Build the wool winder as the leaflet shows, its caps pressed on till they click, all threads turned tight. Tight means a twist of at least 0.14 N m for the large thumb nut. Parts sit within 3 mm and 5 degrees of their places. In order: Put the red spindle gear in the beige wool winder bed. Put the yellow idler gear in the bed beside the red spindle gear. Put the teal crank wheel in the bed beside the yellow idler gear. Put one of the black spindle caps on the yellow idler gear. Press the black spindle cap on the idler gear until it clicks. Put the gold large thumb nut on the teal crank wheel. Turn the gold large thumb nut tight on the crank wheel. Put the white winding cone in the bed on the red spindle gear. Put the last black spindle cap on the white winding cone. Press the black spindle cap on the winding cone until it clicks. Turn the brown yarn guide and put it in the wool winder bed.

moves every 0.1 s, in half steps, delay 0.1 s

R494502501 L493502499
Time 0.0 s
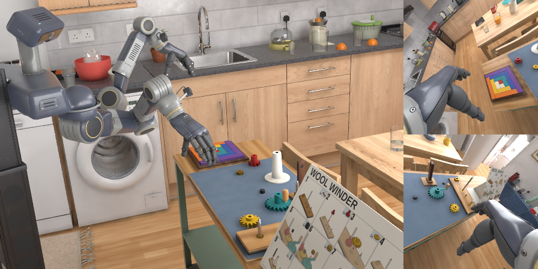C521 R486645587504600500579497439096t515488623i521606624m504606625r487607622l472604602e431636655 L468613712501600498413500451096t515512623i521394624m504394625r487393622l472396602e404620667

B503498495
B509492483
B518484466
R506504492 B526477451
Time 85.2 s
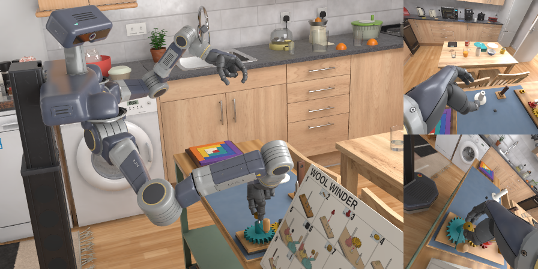C521 R525672545500600500480500598018t516528624i524561625m507562625r489543556l478542551e456642511 L520609666528576441409500458050t515485624i524421625m506420625r490460566l478461559e435622726

R495500506
hold
hold
hold
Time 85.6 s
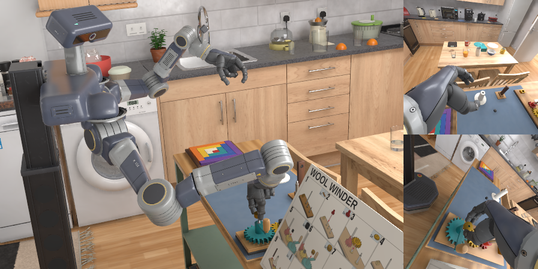C521 R525672545500600500479500598018t516528624i524561625m507562625r489543556l478542551e457642511 L520609666528576441409500458050t515485624i524421625m506420625r490460566l478461559e435622726

R493504499
R493506499
R494506501
R494506501
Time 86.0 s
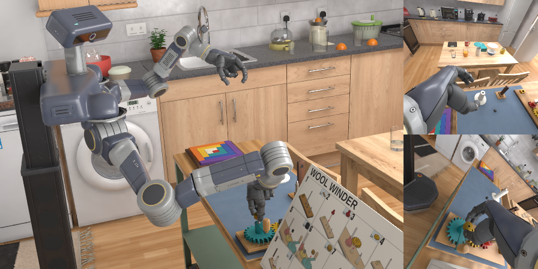C521 R525672545500600500480499598018t516528624i524561625m507562625r489543556l478542551e456642511 L520609666528576441409500458050t515485624i524421625m506420625r490460566l478461559e435622726

R494508501
R496510502
R496510502
R494508501
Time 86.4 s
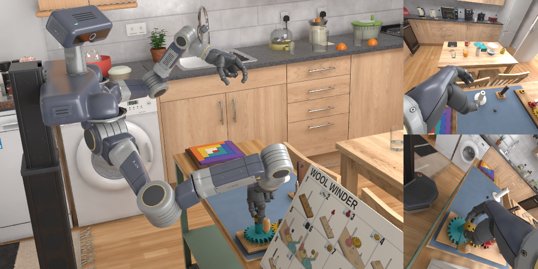C521 R525675545500600500480500598018t516528624i524561625m507562625r489543556l478542551e456643511 L520609666528576441409500458050t515485624i524421625m506420625r490460566l478461559e435622726

R493506502
R495504503
hold
hold
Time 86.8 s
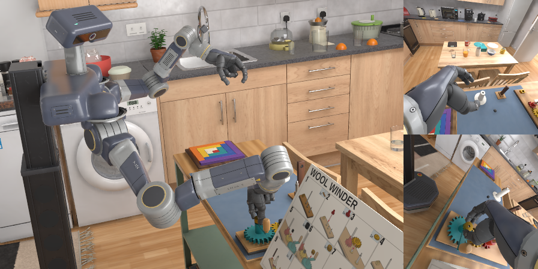C521 R525675545500600500480500598019t515528624i524560625m506562625r489543556l478542551e456644511 L520609666528576441409500458050t515485624i524421625m506420625r490460566l478461559e435622726

R494502501500528500500
R494502501497560500500e489516501
R496502499498586499500
R496502499500602500500e460532495
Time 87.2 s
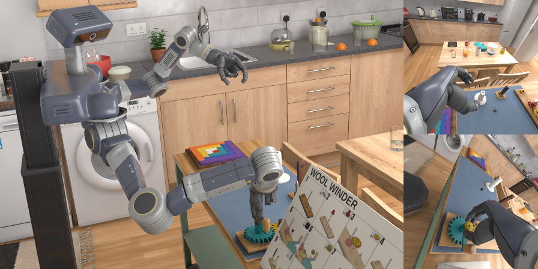C521 R525675545500600499510501600018t515528624i524560625m506562625r489543556l478542551e451647510 L520609666527576441409500458050t515485624i524421625m506420625r490460566l478461559e435622726

R496502499500608500500
R496502499500610500500
R496502499501608498500
R496502499501606498500t503510498i498493498m500494497
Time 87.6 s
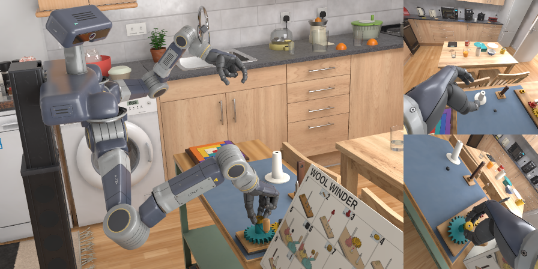C521 R525675545499600500579501561018t514528624i524560625m507563625r489543556l478542551e435656508 L520609666528576441409500458050t515485624i524421625m506420625r490460566l478461559e435622726

R496502499500604500500e531506513
R494502501500602500500
R494500501498570499500
R494500501498528499500
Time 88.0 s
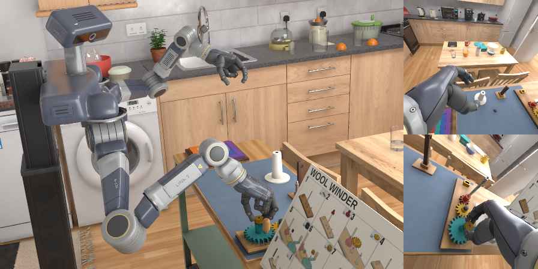C521 R525675545500600501599500487018t514528624i524560625m507563625r489543556l478542551e434661511 L520609666527576441409500458050t515485624i524421625m506420625r490460566l478461559e435622726

hold
hold
R493502499499470502500t503506499i499496499m500496499
R493504499500438503500t500501500i500499500m500499500
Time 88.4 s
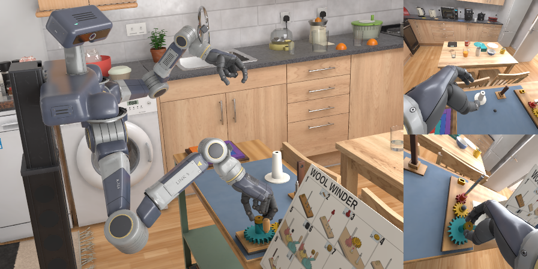C521 R525675545501600500599499488018t514528624i524561625m507563625r489543556l478542551e434661511 L520609666527576441409500458050t515485624i524421625m506420625r490460566l478461559e435622726

R493504499500416503500t499499500i500501500m500501500e521470487
R493504499499402502500t499497500i500502500m500503500
R494504498500394500500
R496502499501390498500
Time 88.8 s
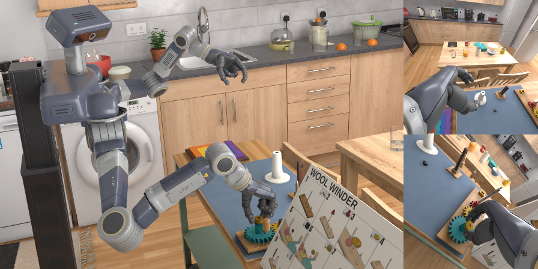C521 R525676545499600499586501550023t514526624i524564626m507566625r489543556l478542551e431658508 L520608666528576441409500458050t515485624i524421625m506420625r490460566l478461559e435622726

R497500500503388500500t500501500
R497500500502388501500t500501500
R497500500501390498500e622432528
R494498501501396498500
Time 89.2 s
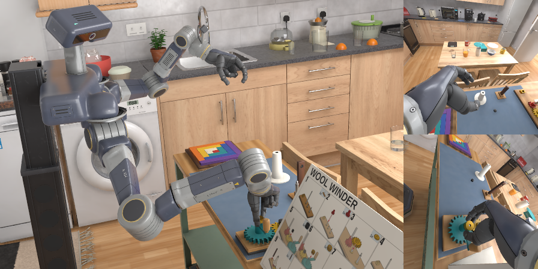C521 R525676545499600499519501598024t514526624i524564626m507566625r489543556l478542551e444650508 L520609666528576441409500458050t515485624i524421625m506420625r490460566l478461559e435622726

R494496501501432498500 L494498501
hold
hold
R493502499500500500500
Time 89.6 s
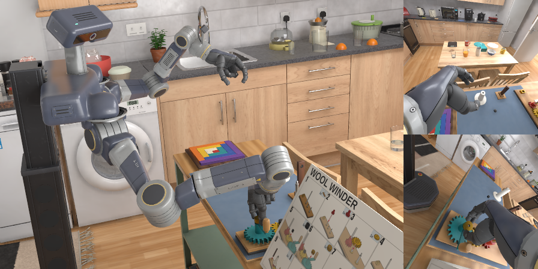C521 R525675545500600500479500598024t514526624i524564626m507566625r489543556l478542551e456642511 L520609666528576441409500458050t515485624i524421625m506420625r490460566l478461559e435622726

hold
Rt501503500i500495499m499497500r501497510l501497509
R496502502500502500500t501505500i500494499m499495500
R496502502500508500500i500499500
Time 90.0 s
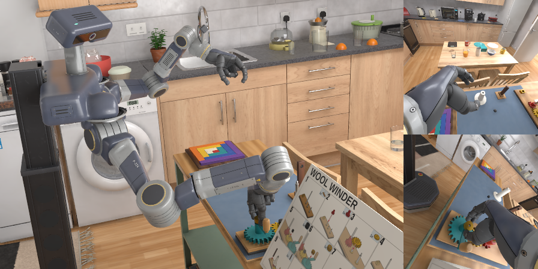C521 R525676545500600500479500598021t515527624i524563626m506565625r490540561l478540555e456642511 L520609666528576441409500458050t515485624i524421625m506420625r490460566l478461559e435622726

R496500502500528500500t500499500m500498500
R494502501500552500500t500506499i499496499m500499499
R494502501500578500500t501511497i499493498m500497498r500501498l500500498e474524497
R496502499500600500500t502512497r500500497l501500497
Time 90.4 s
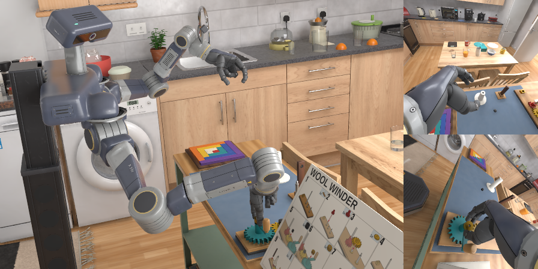C521 R525676545499600499517501599019t514528624i524562626m506563625r490540565l479539559e447648508 L520609666527576441409500458050t515485624i524421625m506420625r490460566l478461559e435622726

R497500500500608500500
R496500502500610500500t502511497i498493498m500495498r500500497l501501497e470526501
R496500502500608500500t503512497i498492498m500494498r500500497
R496500502501604498500t503514496i498491497l500500498e511528522
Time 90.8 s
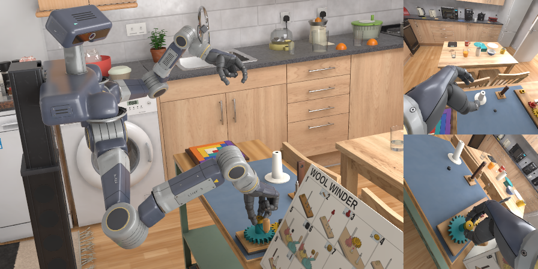C521 R525676545499600499578501562018t514529624i524562626m506563625r491540562l479540556e435655507 L520609666528576441409500458050t515485624i524421625m506420625r490460566l478461559e435622726

R496500502501606498500m500494498r500500497l500500498e535532534
R496500502500606500500l500500498
R496500502500572500500r499501497l500501498
R496500502500530500500
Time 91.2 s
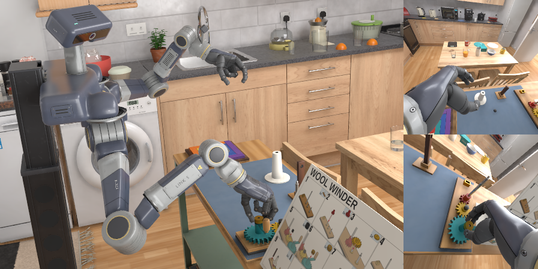C521 R525676545500600500600500491018t514529624i524561626m506563625r491540558l479540553e433662512 L520609666527576441409500458050t515485624i524421625m506420625r490460566l478461559e435622726

R494500501
Rt503512497i499493498m500495498r500501499l500501499
R494500501500496500500t503508498i499495499m500497499
R494500501500476500500t501503499i499498499m500499499
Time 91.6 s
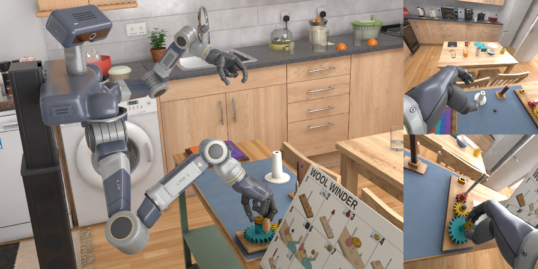C521 R525676545500600500599500485018t514529624i524562626m506563625r490541557l478541552e434663512 L520609666527576441409500458050t515485624i524421625m506420625r490460566l478461559e435622726

R494500501499448502500t500499500i499500500m500501500r500499501l500499501
R494502501500420503500t499498500i500501500m500502500
R496502499502400501500t499497500i500503500m500503500
R495502496501392498500
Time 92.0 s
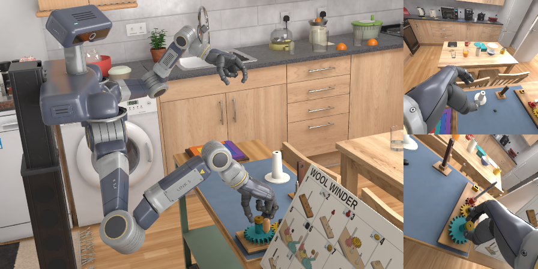C521 R525676545499600500592501540023t514527624i524564626m506566625r490540558l478540552e432660510 L520608666528576441409500458050t515485624i524421625m506420625r490460566l478461559e435622726

R497502497501392498500m500501500e576450493
R497500500500390500500t500501500i500503500r500500502l501500502
R494500501500390500500t501501500r500500504l501499504
R496500502503390500500r500499503l500500503
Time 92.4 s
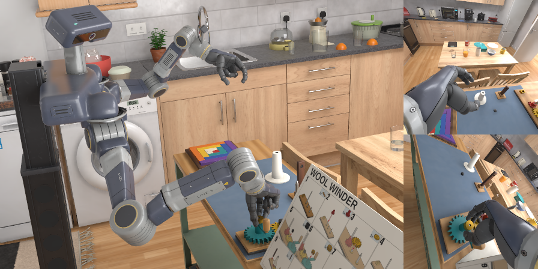C521 R525676545499600499542501591026t514526624i524567626m506567625r490540559l478540554e440653508 L520609666528576441409500458050t515485624i524421625m506420625r490460566l478461559e435622726

R496500502503392500500r500501504l500500503e622432541
R495498503501428498500r500501503l500500503
R493498502500472500500r500501503l500500502
Rr500500502
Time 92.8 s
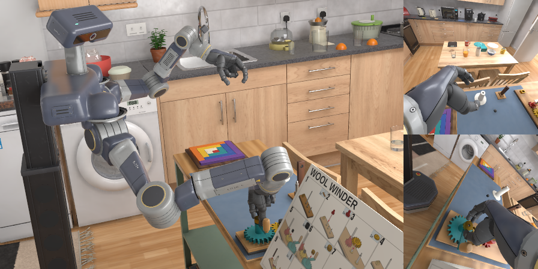C521 R525676545500600500479500598026t515526624i524568626m506567625r490541564l478540558e456643511 L520609666527576441409500458050t515485624i524421625m506420625r490460566l478461559e435622726

Rr500500502l501500501
hold
hold
R496502502l500499501
